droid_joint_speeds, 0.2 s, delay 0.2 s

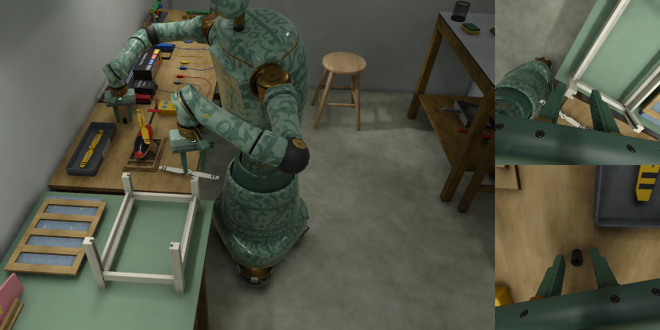R joints 82 51 -80 105 107 -104 8, 505 -256 782, 0 0 -100, 97 -23 0, 38. L joints 90 74 -55 121 155 -145 4, 418 362 983, 0 1 -100, 98 -18 0, 38. Torso joints 218. Base. Camera 681 1242 1768, -33 -68 -65, -91 42 2

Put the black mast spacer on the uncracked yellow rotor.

[0.00, 0.00, 0.00, 0.00, 0.00, 0.00, 0.00, 0.89, 0.00, 0.00, 0.00, 0.00, 0.00, 0.00, 0.00, 0.66, 0.000, 0.000, 0.000, 0.00]
